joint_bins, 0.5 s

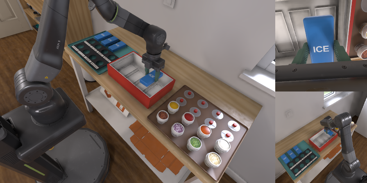R joints 14 39 84 -8 56 -10, 542 -213 122, -1 -11 -99, 0 -99 11, 55. Torso joints 492. Base. Camera 55 -548 689, 48 42 -77, 72 -69 7

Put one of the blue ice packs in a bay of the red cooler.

132 156 135 106 90 143 106 128 128 128 128
